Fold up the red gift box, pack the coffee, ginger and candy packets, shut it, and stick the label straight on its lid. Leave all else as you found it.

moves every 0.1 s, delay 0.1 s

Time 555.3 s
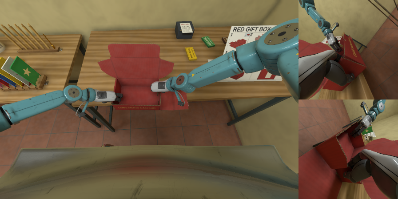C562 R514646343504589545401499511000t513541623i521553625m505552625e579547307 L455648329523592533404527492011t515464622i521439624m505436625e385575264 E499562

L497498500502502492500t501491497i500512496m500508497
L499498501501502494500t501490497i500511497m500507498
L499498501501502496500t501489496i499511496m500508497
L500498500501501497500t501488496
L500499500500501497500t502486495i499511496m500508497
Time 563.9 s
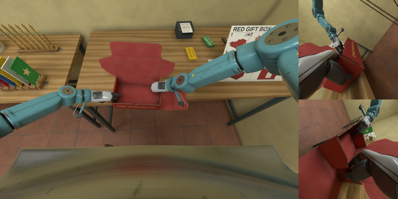C562 R514646343504590544401499511000t511540623i520552625m502552624e579546307 L454648329530589534406534494004t509462622i517445624m504442625e385577262 E499562

L501501499500500500500t508478491i503515493m500509495
Rt505529486i500482492m502487493 L501506499501499503500t508481493i503513495
L502509500501499505500t508483494i502512495m500508496
Ri500483492m501488494 L503511500501498506500t506490497i500509496m500506496
Rm498491496 L502511500501498506500t505492498i500508497m501506497
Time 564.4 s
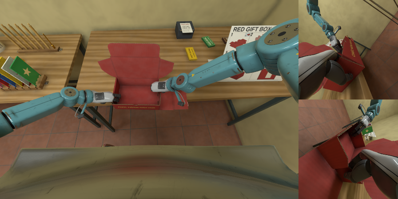C562 R514646344504589544401500511000t511540623i519552625m508552624e579547307 L455650329521590537404526492004t511462622i520445624m504441624e385576264 E499562

L501513500t505490497i500509496
L501514500499500501500t506487496
Rt506529486m498489495 L501513500t506485496i499510496m500506498
L500513499t506484495i499509497m500505499
Rm499488494 L501514499
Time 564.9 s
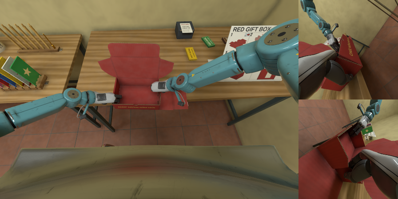C562 R514646344504590544401499511000t510541623i520552625m504553625e579547308 L455652330520591537404525491004t510462622i521445624m505441625e386576264 E499562

Rt507529486m501487493 L501514499
L501515499
Rm503486492 L501516499
L501516499
L501516499
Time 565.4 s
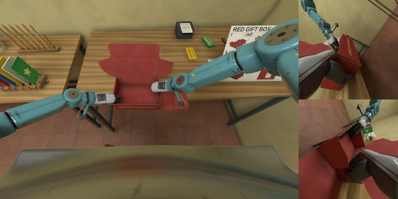C562 R514646344504590544401499511000t510540623i520552625m501552625e579547308 L454653330520591537404525491003t510462622i521445624m505441625e386577264 E499562

L501517499
hold
Rm504485492
hold
hold
Rt508529486m501487493 Lt507489497i500507497m500504498
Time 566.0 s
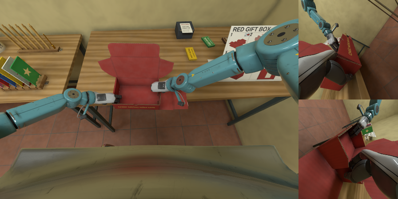C562 R514646344504590544401499511000t511540623i520552625m504552625e579547308 L454653330521591537404526491003t510462622i521445624m505441625e386577264 E499562

Lt506491498i500506498
Rm500488494 Lt506492498i500505498m500503499
Rm497490495 Lt506493498i500504498
Lt506493498
Lt506494499i500503499m500503499
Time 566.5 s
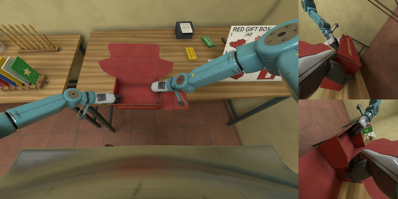C562 R514646344504589545401499511000t512540623i521552625m507552625e579547308 L454653330521591537404526491005t510462622i521445624m505441625e386577264 E499562

Rm498488493 Lt505494499
Lm500502499
L501517499t505494499
Rt509529485m502486492
hold
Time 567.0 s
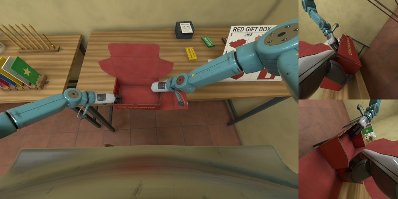C562 R514646344504590544401500511000t510540623i520552625m503552625e579547308 L455653330521591537404526492005t511463623i521445624m505441625e387577264 E499562

hold
L500504500500500501500t502497500i500501500m500501500
L500506499500500502500t500499500i500499500m500500501
Rm500487493 L500504499t500501500m500499500
L499499497t500502500i500499500m500498500
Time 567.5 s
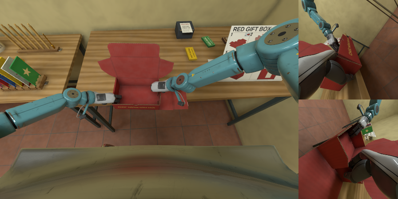C562 R514646343504590544401499511000t511541623i521552625m506552625e579546307 L455652329520591536404525492008t511464624i521443624m505440626e386576263 E499562

L500499498t500502500i500498500m500498499
Lt500503500i500498500m500497500
Lt500504499i500497499m500496499
Li500497499
Lt500502500
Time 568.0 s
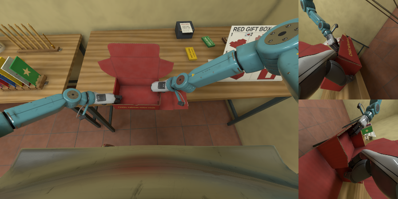C562 R514646343504590544401499511000t512541623i521552625m507552625e579546307 L454652328520591536403524492016t511468623i521439624m505435625e385576263 E499562

hold
Lm500501500
Li500501500
Rt509529485i499484492 Li500502500
L499501500m500501500
hold
Li500502500
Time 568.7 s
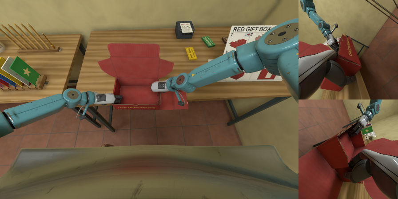C562 R514646343504590544401499511000t512541623i520552625m507553625e579547307 L454652328520591536403524492018t511469623i521438624m505435625e385576263 E499562

Lm500501500
Li499503500
hold
L500499502499501499500m500502500
Rt510529486m498486492 L499496504498502498500i500503499m500501500
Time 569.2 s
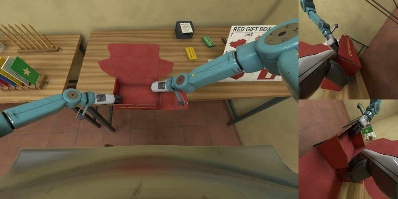C562 R514646343504590544401499511000t512541623i520552625m507553625e579547307 L454652328521591535403525492017t511469623i520439625m505436625e385576263 E499562

L499493506497503497500
L499491507497503496500
L499491507497503496500
L499492507497503496500
L499492507497503496500
